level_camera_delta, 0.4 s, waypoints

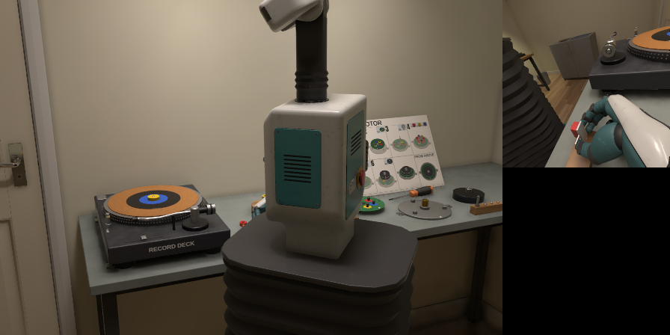R 56 674 1549, 26 64 -72, -94 0 -34, 19, tips 15 30 125, 24 64 125, 6 64 125, -10 41 66, -21 40 59. Base. Camera 716, 0 29 96, 100 1 0

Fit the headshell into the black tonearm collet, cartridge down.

R500500500499500501481t500504499i500497499m500497499r500500500l499500499 B500500500
